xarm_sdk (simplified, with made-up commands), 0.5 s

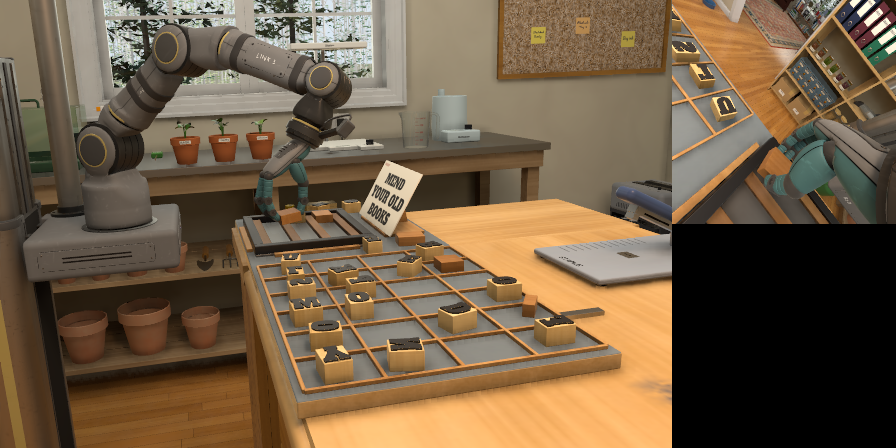R 363 -337 85, 11 2 -99, -98 -14 -11, 29, tips 12 19 104, 17 60 105, 3 61 105. Base. Camera 222 -1319 297, 21 95 -23, 97 -23 -4
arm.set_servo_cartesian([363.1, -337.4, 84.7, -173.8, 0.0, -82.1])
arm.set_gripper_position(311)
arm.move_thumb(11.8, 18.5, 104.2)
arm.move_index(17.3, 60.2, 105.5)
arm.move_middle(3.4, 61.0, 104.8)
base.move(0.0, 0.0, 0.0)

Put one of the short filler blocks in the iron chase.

arm.set_servo_cartesian([352.4, -328.5, 71.7, -173.6, 0.0, -89.9])
arm.set_gripper_position(156)
arm.move_thumb(12.8, 31.4, 101.3)
arm.move_index(17.4, 52.0, 103.8)
arm.move_middle(3.6, 57.6, 104.3)
base.move(0.0, 0.1, 0.0)
